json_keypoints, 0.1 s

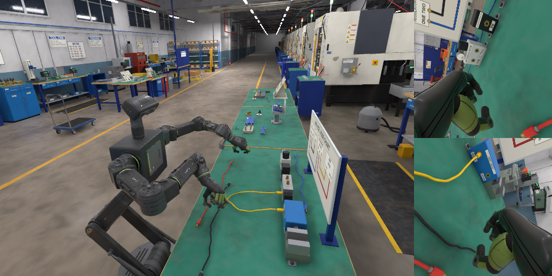R 466 -221 91, -4 -50 -86, 100 -9 1, 15, tips 17 26 106, 17 68 108, 6 44 74, -10 40 66, -21 40 59. L 519 365 92, 5 50 -86, -100 8 -1, 14, tips 17 -26 106, 17 -68 108, 6 -43 74, -10 -40 66, -21 -40 60. Base. Camera 673 -1034 743, -24 90 -36, 97 24 -5
{"right": {"points": [470.8, -161.3, 194.5, 449.1, -219.8, 90.6, 483.8, -223.0, 90.9], "thumb": [17.1, 26.0, 106.1], "index": [17.3, 68.1, 107.6], "middle": [6.0, 43.6, 74.0], "ring": [-10.0, 40.1, 66.2], "little": [-21.2, 39.5, 59.1]}, "left": {"points": [513.0, 304.3, 195.8, 501.6, 365.9, 92.0, 535.5, 363.1, 92.2], "thumb": [17.4, -26.4, 106.1], "index": [17.2, -67.6, 107.7], "middle": [6.4, -43.3, 74.4], "ring": [-10.0, -40.0, 66.2], "little": [-21.1, -39.5, 59.5]}, "base": [0.0, 0.0, 0.000]}

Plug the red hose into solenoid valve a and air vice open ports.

{"right": {"points": [472.2, -160.8, 193.4, 450.2, -219.3, 89.6, 484.9, -222.5, 89.8], "thumb": [17.2, 25.5, 106.7], "index": [17.3, 67.9, 107.6], "middle": [5.7, 44.0, 73.4], "ring": [-10.0, 40.1, 65.9], "little": [-20.9, 39.5, 59.2]}, "left": {"points": [514.3, 304.6, 194.8, 502.5, 366.3, 91.1, 536.5, 363.5, 91.2], "index": [17.2, -68.2, 108.0], "middle": [5.7, -44.1, 74.3], "ring": [-10.0, -40.0, 65.9], "little": [-21.6, -39.6, 59.0]}, "base": [-47.2, 3.3, -0.001]}
